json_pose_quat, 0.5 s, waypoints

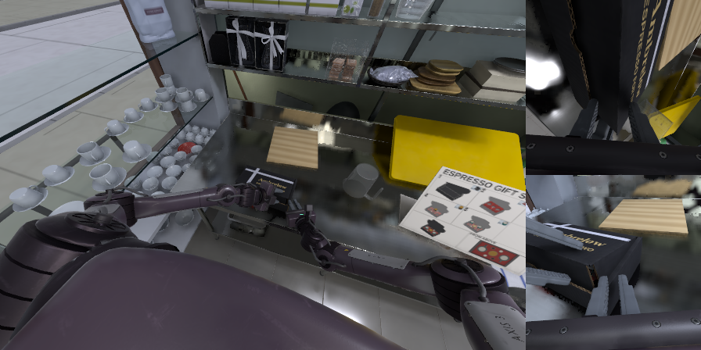R 526 57 932, 76 51 -40, 55 -83 -2, 13. L 520 128 953, 61 -41 -68, 72 -6 69, 41. Base. Head 23 52. Camera 122 30 1625, 56 24 -79, 39 -92 0
{"right": {"position": [0.526, 0.057, 0.932], "rotation": [0.166, -0.801, -0.236, -0.524], "gripper": 0.013}, "left": {"position": [0.520, 0.128, 0.953], "rotation": [0.384, 0.716, 0.570, 0.123], "gripper": 0.041}, "base": [0.000, 0.000, 0.000], "head": [0.403, 0.908]}

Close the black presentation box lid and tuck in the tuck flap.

{"right": {"position": [0.524, 0.056, 0.924], "rotation": [0.159, -0.806, -0.240, -0.517]}, "left": {"position": [0.515, 0.128, 0.951], "rotation": [0.382, 0.716, 0.570, 0.123], "gripper": 0.045}, "head": [0.401, 0.908]}
